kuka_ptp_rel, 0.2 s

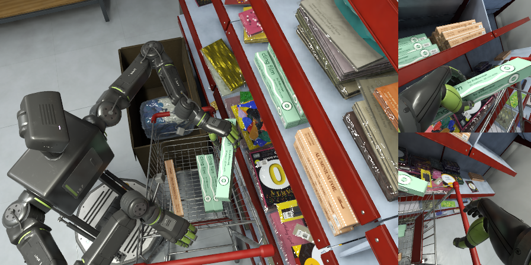R joints 106 21 -79 102 -110 91 -100, 492 6 1128, 5 10 -99, 100 3 5, 73, tips 15 3 124, 21 90 125, 4 91 125, -13 91 121, -28 93 108. L joints 49 92 -45 130 34 -43 81, 493 350 1083, 57 -17 -80, -82 -23 -53, 40, tips 15 -15 124, 22 -71 125, 4 -69 125, -12 -67 122, -28 -86 110. Torso joints 401. Camera 683 -166 2256, -24 39 -89, 87 49 -2

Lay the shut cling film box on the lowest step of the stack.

R: PTP_REL {A1 0.86, A2 2.63, A3 1.15, A4 2.19, A5 1.63, A6 1.04, A7 -0.60}
R: GRIP(72.7)
L: PTP_REL {A1 3.22, A2 2.52, A3 4.81, A4 3.03, A5 4.09, A6 -9.89, A7 -0.45}
L: GRIP(25.9)
